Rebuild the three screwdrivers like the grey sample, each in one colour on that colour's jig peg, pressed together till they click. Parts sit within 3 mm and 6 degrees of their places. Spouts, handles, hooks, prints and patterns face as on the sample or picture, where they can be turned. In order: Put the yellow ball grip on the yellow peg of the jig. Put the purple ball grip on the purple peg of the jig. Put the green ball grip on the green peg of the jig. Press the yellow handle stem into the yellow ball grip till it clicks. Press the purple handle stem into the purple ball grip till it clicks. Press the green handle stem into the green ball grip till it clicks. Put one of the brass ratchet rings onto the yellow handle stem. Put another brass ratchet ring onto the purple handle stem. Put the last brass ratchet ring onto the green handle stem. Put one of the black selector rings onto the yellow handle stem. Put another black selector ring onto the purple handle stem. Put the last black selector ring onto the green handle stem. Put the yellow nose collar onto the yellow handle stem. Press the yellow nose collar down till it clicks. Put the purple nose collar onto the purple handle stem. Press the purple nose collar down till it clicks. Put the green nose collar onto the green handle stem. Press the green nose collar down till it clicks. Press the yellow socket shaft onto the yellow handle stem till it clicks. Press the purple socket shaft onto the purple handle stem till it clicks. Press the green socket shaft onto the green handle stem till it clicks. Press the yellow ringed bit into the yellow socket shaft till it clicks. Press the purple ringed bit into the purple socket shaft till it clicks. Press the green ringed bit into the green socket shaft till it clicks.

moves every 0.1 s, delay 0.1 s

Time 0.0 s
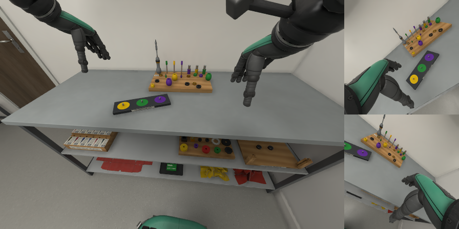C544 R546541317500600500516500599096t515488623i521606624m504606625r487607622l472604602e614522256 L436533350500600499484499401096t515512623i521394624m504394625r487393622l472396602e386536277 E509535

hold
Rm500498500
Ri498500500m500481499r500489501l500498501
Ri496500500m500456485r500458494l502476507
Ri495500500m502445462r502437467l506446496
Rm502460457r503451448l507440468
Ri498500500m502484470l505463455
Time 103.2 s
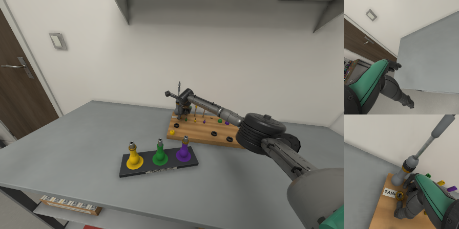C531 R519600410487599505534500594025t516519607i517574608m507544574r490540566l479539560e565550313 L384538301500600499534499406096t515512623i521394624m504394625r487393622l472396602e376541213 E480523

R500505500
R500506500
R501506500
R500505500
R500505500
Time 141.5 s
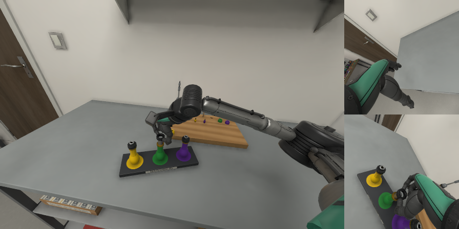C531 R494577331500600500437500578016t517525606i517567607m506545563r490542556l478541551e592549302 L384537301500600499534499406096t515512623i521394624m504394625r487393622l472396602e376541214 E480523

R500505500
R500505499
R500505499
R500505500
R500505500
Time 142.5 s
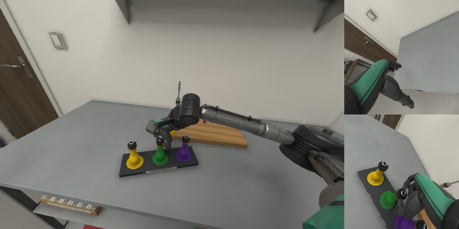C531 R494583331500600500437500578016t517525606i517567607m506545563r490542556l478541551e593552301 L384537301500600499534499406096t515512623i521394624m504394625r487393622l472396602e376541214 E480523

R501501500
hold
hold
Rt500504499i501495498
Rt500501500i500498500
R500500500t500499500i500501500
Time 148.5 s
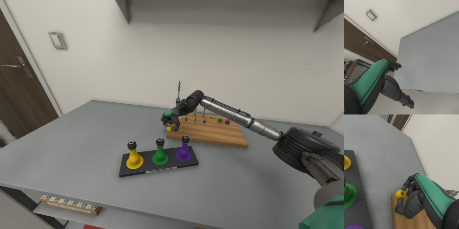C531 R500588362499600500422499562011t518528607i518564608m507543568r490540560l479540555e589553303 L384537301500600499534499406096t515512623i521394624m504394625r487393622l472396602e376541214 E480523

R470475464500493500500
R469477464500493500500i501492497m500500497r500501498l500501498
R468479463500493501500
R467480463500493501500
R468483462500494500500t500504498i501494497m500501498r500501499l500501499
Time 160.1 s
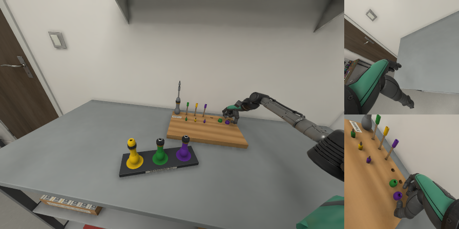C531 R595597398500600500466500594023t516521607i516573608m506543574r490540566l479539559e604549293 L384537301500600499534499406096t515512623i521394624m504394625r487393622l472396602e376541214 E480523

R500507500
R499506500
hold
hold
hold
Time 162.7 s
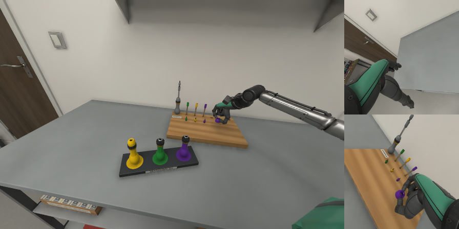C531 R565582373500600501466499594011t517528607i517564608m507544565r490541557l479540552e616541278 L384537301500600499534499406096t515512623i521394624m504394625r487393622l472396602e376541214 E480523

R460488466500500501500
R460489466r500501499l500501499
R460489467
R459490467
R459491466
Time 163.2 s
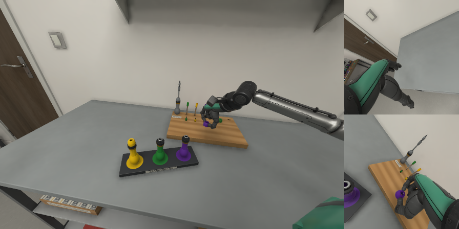C531 R541575354500600502466498594012t518528607i517564608m507545563r490542556l478542551e616541278 L384537301500600499534499406096t515512623i521394624m504394625r487393622l472396602e376541214 E480523

R460492467e491502515
R462493468
R466494472
R473498477
R482500485
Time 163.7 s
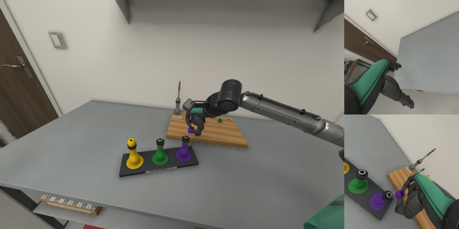C531 R522572338500600502466498594012t518528607i517564608m507545563r490542556l478542551e610543287 L384537301500600499534499406096t515512623i521394624m504394625r487393622l472396602e376541214 E480523

R489502491
R495502496
hold
hold
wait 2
R501500500501500500500
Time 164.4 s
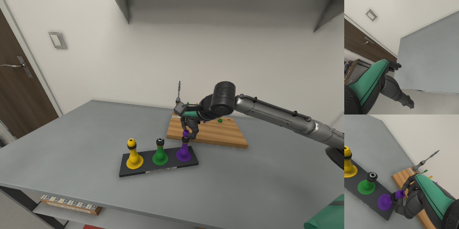C531 R519573336499600501466499594012t518528607i517564608m507545563r490542556l478542551e608544289 L384537301500600499534499406096t515512623i521394624m504394625r487393622l472396602e376541214 E480523

R502502500501500499500
R502504500
R501504500
R500504500
R500505500
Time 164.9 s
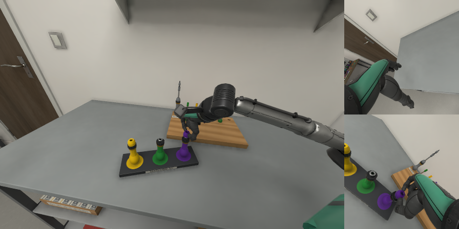C531 R520575336500600502466498594012t518528607i517564608m507545563r490542556l478542551e609544288 L384537301500600499534499406096t515512623i521394624m504394625r487393622l472396602e376541214 E480523

R500506500
R500505499
R500504499
hold
hold
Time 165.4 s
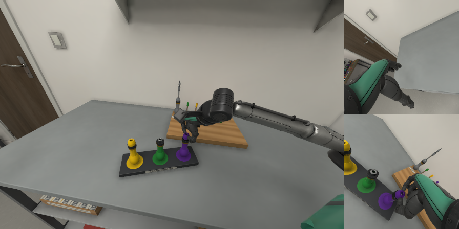C531 R520577336500600502466498594012t517528607i517564608m507545563r490542556l478542551e609545288 L384537301500600499534499406096t515512623i521394624m504394625r487393622l472396602e376541214 E480523

hold
R500499500t500503499i501496498
R500498500t500501500i500499500
R500496500t500499500i500501500
R499494500499500500500t500498500i500502500
R499492500t500497500i500503500
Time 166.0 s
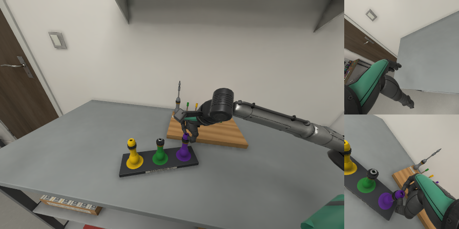C531 R520577336500600502466498594012t517528607i517565609m507545563r490542556l478542551e609544288 L384537301500600499534499406096t515512623i521394624m504394625r487393622l472396602e376541214 E480523

R499491499499500500500t500497500i500503500
R499493499499500500500i500503499m500499504r500500503l500499503
R499496500t500500499m500500506r500499504
Rm500500506r500497504l501498506
Rm500500506r500499505l500499503
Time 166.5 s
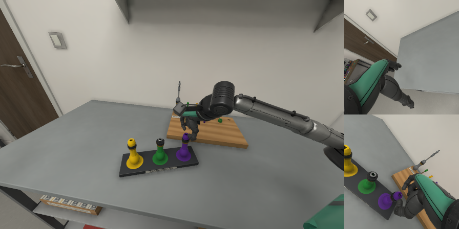C531 R519573336500600500466500594017t517524607i517569608m507544568r490542559l478541554e608544289 L384537301500600499534499406096t515512623i521394624m504394625r487393622l472396602e376541214 E480523

Rm500499505r500499504l500500503
Rr500501503l500500502
Rt500503500i500497500m500500502r500500503l501499503
Rt500505500i500495500
Ri500495500
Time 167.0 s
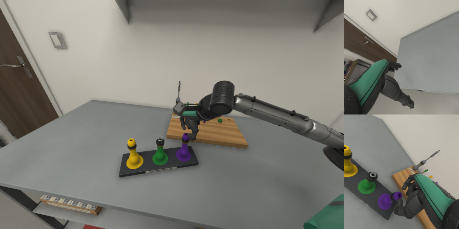C531 R519573336500600500466500594015t518526606i517568608m507543574r490540565l478539559e608544289 L384537301500600499534499406096t515512623i521394624m504394625r487393622l472396602e376541214 E480523

Ri501495500
Rt500502500i501495500
Ri501495500
Rt500502500i500495500
Rt500503500i500495500
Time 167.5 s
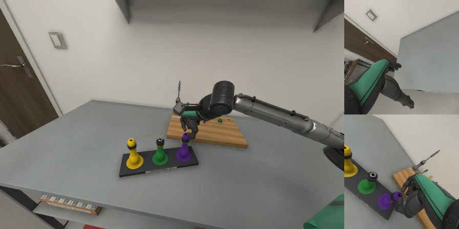C531 R519573336500600500466500594006t518531606i519560608m507544574r490540566l479539560e608544289 L384537301500600499534499406096t515512623i521394624m504394625r487393622l472396602e376541214 E480523

Rt500504500i500495500
Rt500504500i501495500
Rt500504500i501495500
Rt500503500
Rt500503500
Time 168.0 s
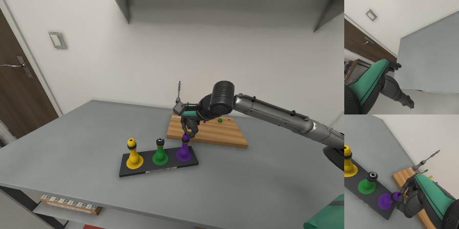C531 R519573336500600500466500594000t518536607i519553608m507544574r490540566l479539560e608544289 L384537301500600499534499406096t515512623i521394624m504394625r487393622l472396602e376541214 E480523

Rt500503500
Rt500504500
R500502499t500505500
R500504499t500502498i500497498
R501505500t500502498m500500497r500500498l500501498
R501504500r500500497l501500497
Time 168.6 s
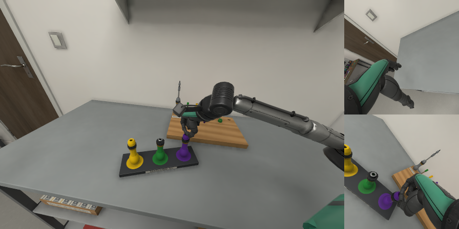C531 R519574336500600500466500594000t517540607i519551608m507544574r490540566l479539560e608544289 L384537301500600499534499406096t515512623i521394624m504394625r487393622l472396602e376541214 E480523

R500504500m500500497r500500497l501500497
R500505499t501505498i501496498m500500497r500500498l500501498
R500507499t502511494i502490494m500500497r500501498l500501498
R500509500t503516490i503486490m500500497r500500497l500500498
R500510500i503486491m500500497r500500497l500501498
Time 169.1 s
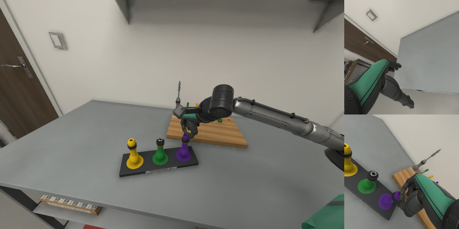C531 R519575336500600501466499594000t517540606i520550607m507544569r490540562l479540556e608545289 L384537301500600499534499406096t515512623i521394624m504394625r487393622l472396602e376541214 E480523

R501512499m500500497r500500497l500501498
R501514499m500500497r500501497l500501498
R501515499m500500497l500501498
Rm500501498l500501498
Rm500501498r499501499
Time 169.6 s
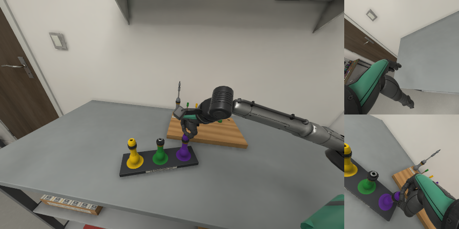C531 R519576337499600502466498594000t517540605i520550606m507544564r491541557l478541552e609545289 L384537301500600499534499406096t515512623i521394624m504394625r487393622l472396602e376541214 E480523

Rr499501499
hold
R501513499t503515492i503487492r500501499
R501507499t501508496i501495496m500500502r500500501l501499501
R501500500t500493501i499510501m499499507r500499504l500499503
R501496500t499485501i497520502m499500507r500500506l501497506
R501492500t499482503i497518502m500499505r500499505l501498506
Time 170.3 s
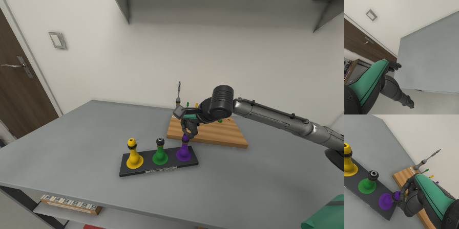C531 R519575336500600500466500594000t517538605i519555606m506544567r490541559l478541553e608545289 L384537301500600499534499406096t515512623i521394624m504394625r487393622l472396602e376541214 E480523

R503491502i498513501m500500502r500500502
R507493507t500493501m500499505r500500502l500500502
R513497514500499500500t500497499m500500504r500500502l500500502
R520501521t500498499r500500502
R527504528
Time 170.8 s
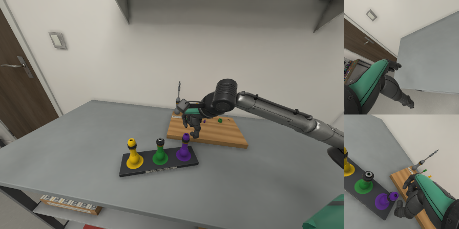C531 R522572339500600500465500594022t517522607i517573608m506543574r490541564l479539559e610544288 L384537301500600499534499406096t515512623i521394624m504394625r487393622l472396602e376541214 E480523

R532507533500499500500r500499501
R535508536500498500500
R537510537500498500500r500499501
R537511538501498500500
R537512538501498500500
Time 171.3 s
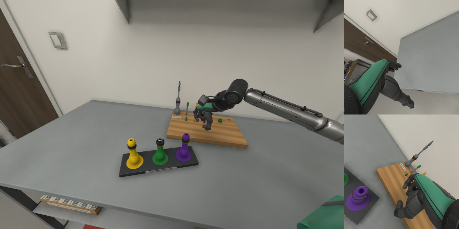C531 R539576356500600499463501593023t516521606i516573608m506544574r490540566l479539560e614542282 L384537301500600499534499406096t515512623i521394624m504394625r487393622l472396602e376541214 E480523

R537511538501498500500
R536512537500498500500
R536512537500498500500
R536513537501498500500e492504511
R536513538501498500500
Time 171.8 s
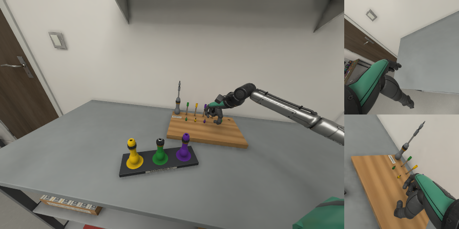C531 R561583378500600499459501591023t516521606i516573608m506544574r490540566l479539560e612544284 L384537301500600499534499406096t515512623i521394624m504394625r487393622l472396602e376541214 E480523

R536513537
R535515536501499500500
R534515535501499499500
R529515530501499499500
R522514524
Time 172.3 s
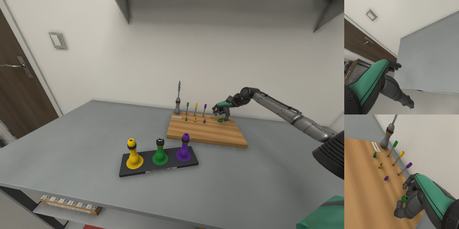C531 R578590395499600499456500590023t516521606i516573608m506544574r490540566l479539560e604548293 L384537301500600499534499406096t515512623i521394624m504394625r487393622l472396602e376541214 E480523

R513511515
R506508507
R502505502
hold
R500500500
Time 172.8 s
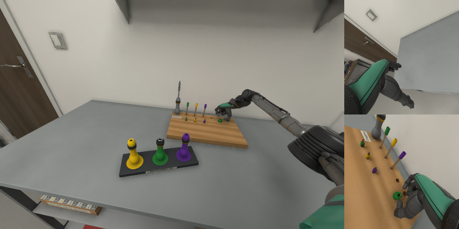C531 R585596403500600500456500590023t516521606i516573608m506544574r490540566l479539560e597550299 L384537301500600499534499406096t515512623i521394624m504394625r487393622l472396602e376541214 E480523

hold
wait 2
R500502500
R499505500
R499508500
R499509500
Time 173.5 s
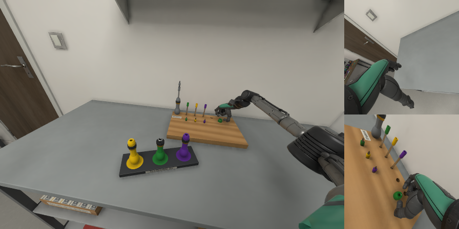C531 R585597403500600500456500590023t516521606i516573608m506544574r490540566l479539560e597551299 L384537301500600499534499406096t515512623i521394624m504394625r487393622l472396602e376541214 E480523

R500508500
R500505500
hold
R500501499
hold
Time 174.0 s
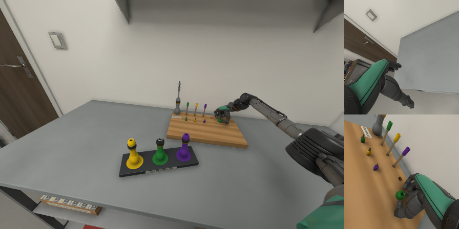C531 R584600403500600500456500590023t516521606i516573608m506544574r490540566l479539560e596552299 L384537301500600499534499406096t515512623i521394624m504394625r487393622l472396602e376541214 E480523

hold
R501500500t500503500i500497500
Rt501505500i501495500
Ri501495500
Ri501495500
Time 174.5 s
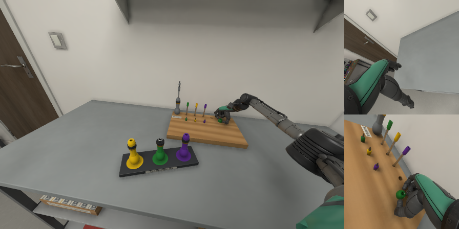C531 R585601403500600500456500590016t517525606i517568608m506544574r490540566l479539560e596552299 L384537301500600499534499406096t515512623i521394624m504394625r487393622l472396602e376541214 E480523

Rt500502500i500495500
Ri500495500
Rt500503500i500495500
Rt500500499i500499499
R500497500t500503499i500497498m500500498r500501498l500500498
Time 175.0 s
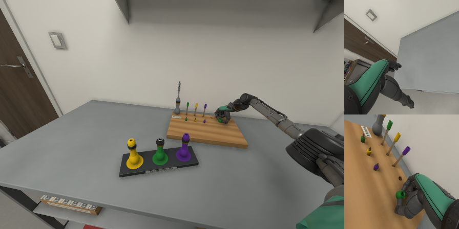C531 R585601403500600500456500590013t517526607i518564609m506544574r490540566l479539560e596552299 L384537301500600499534499406096t515512623i521394624m504394625r487393622l472396602e376541214 E480523

R499493499t500505498i501495497m500500497r500500497l501500497
R493490494500499500500m500500497r500500497
R486490488t501506497i502492497m500500497r500500497l501501497
R478489482500499500500m500500497r500500497e518493486
R471486476500498500500t500506498i501492497m500500497r500500497l500500498
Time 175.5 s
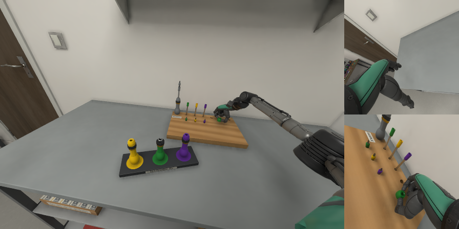C531 R580597399500600500455500589011t518528607i518564608m506544570r490540562l479540556e599551296 L384537301500600499534499406096t515512623i521394624m504394625r487393622l472396602e376541214 E480523

R464483470500498501500m500500497r500500497l500500498
R459483467499497501500
R457482466499497501500m500500497r500501497l500501498
R457481466500496500500
R457481466500496500500m500500497l500501498
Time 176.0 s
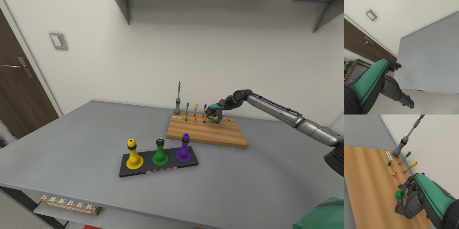C531 R560589383500600501451499587011t517528607i518564608m506544565r490541558l479540553e609547288 L384537301500600499534499406096t515512623i521394624m504394625r487393622l472396602e376541214 E480523

R457481466500496501500
R458481466499496501500m500501498r499501499l500501499
R458482466499496501500
R457482466500496501500
R457483466500496500500r500502499e494498508
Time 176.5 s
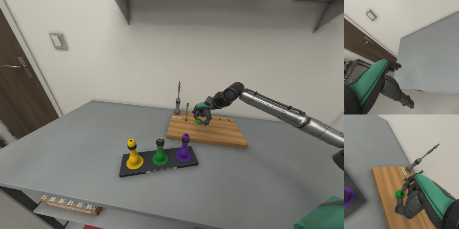C531 R537579365499600501445499584012t517528607i518564608m506545563r490542556l478542551e611545286 L384537301500600499534499406096t515512623i521394624m504394625r487393622l472396602e376541214 E480523

R457484465500496500500e491498511
R456485465500496501500
R457486465499496501500
R457487465499496500500
R456489465500497500500
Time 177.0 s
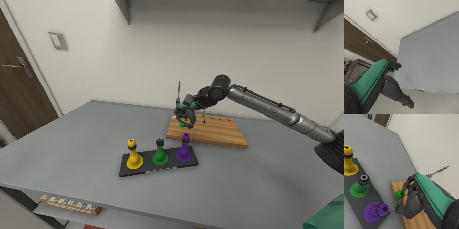C531 R514571347499600501439498579012t517528607i518564608m506545562r490543556l478542551e605545292 L384537301500600499534499406096t515512623i521394624m504394625r487393622l472396602e376541214 E480523

R457493466500497500500
R463501470
R470507476e480503514
R482511485t500505497i501493497
R493510493500499501500t501503498i501495498m500500501
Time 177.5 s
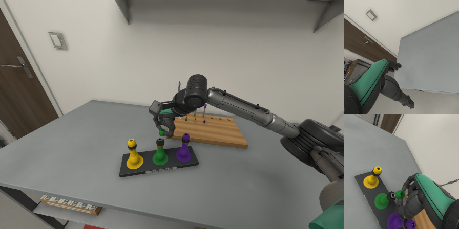C531 R495571331499600501437498578012t517528607i518564608m506545562r490543556l478542551e592548303 L384537301500600499534499406096t515512623i521394624m504394625r487393622l472396602e376541214 E480523

R499507498t500502498i500496499m500500502r500499502l501500501
Ri501496498m500500503l501499502
R500500500r500499503
Rm500499502
hold
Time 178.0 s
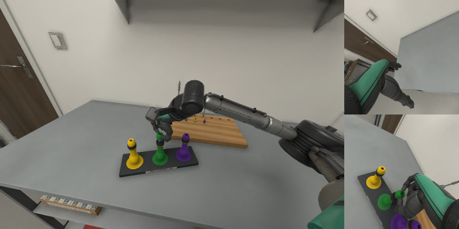C531 R494573331498600501436498577012t518528607i518564608m506545565r490542558l479541553e592549302 L384537301500600499534499406096t515512623i521394624m504394625r487393622l472396602e376541214 E480523

hold
R500500500500500499500
R500501500502500498500
R500502501504500497500
R501502501505500496500
R501502501505500496500
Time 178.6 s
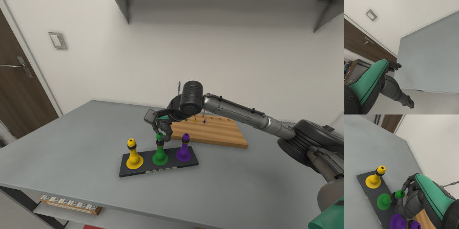C531 R494574331501600504436497577011t518528607i518564608m506544566r490542559l479541553e591549303 L384537301500600499534499406096t515512623i521394624m504394625r487393622l472396602e376541214 E480523

R500503500503500497500
R500504499
R500505500
R500505500
R500505500
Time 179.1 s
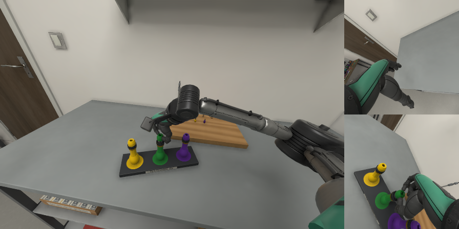C531 R494576332505600508436497577011t518528607i518564608m506544566r490542559l479541553e590549303 L384537301500600499534499406096t515512623i521394624m504394625r487393622l472396602e376541214 E480523

R500504500
R500503500
hold
hold
hold
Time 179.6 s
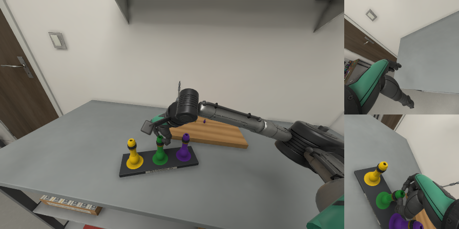C531 R494578332505600508436497577011t518528607i518564608m506544566r490542559l479541553e591550303 L384537301500600499534499406096t515512623i521394624m504394625r487393622l472396602e376541214 E480523

R500499500t500501499i500498499
R500498500t500500499i500499500
R500496500499500501500t500499500i500501500
R500494499497500502500t500498500i500502500
R500492499495500503500t500497501i500503500
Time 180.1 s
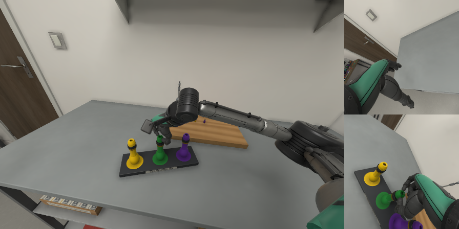C531 R494577332505600508436497577012t518527606i518565609m506544566r490542559l479541553e591550303 L384537301500600499534499406096t515512623i521394624m504394625r487393622l472396602e376541214 E480523

R499491499494500503500t500497500i500503500
R499493500496500502500t500499500i500503500m500500503r500500502l500499502
R500496500498500502500m500500505r500500503
R500499499499500501500t499500500i499501499m500500506r500501503
Rr500500502l500500502
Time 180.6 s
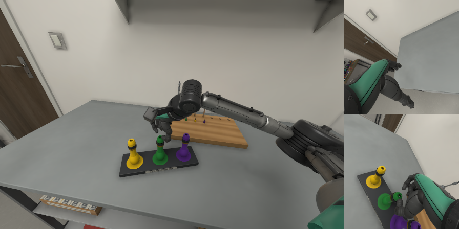C531 R494573331500600501436500577017t518525607i517569609m506544569r490542561l478540555e591549303 L384537301500600499534499406096t515512623i521394624m504394625r487393622l472396602e376541214 E480523

Rm500500503r500500502
Rl500500502
Rt500503500i500497500r500498503l501499503
Rt501505500i501495500r500498503
hold
Ri501495500
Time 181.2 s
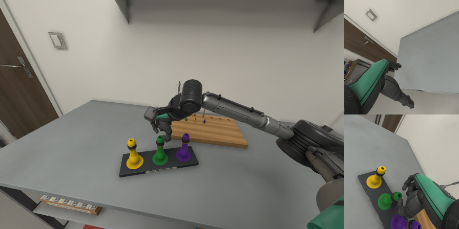C531 R494574331500600500436500577014t517527607i517567608m506544574r490540565l479539559e591549303 L384537301500600499534499406096t515512623i521394624m504394625r487393622l472396602e376541214 E480523

Rt500502500i500495500
Ri500495500
Rt500502500i500495500
Rt500503500i501495500
Rt500504500i501495500
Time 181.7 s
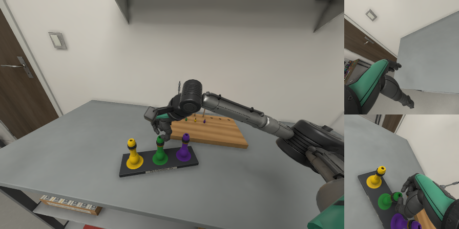C531 R494574331500600500436500577005t518531607i518559608m506544574r490540566l479539559e591549303 L384537301500600499534499406096t515512623i521394624m504394625r487393622l472396602e376541214 E480523

Rt500504500i501495500
Rt500504500i500495500
Ri500496500
Rt500503500
Rt500503499
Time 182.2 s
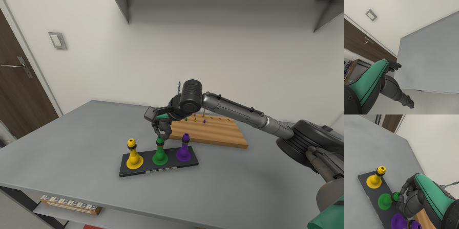C531 R494574331500600500436500577000t518537607i519552608m506543574r490540566l479539559e591549303 L384537301500600499534499406096t515512623i521394624m504394625r487393622l472396602e376541214 E480523

R500500500t500505499
R500502500t500505499
R500503500t500500499i500499499
R500504500t501502499i501497498m500500499r500500499l500501499
R500504500m500500497r500500497l500501498
R501505500t500502499l500500498
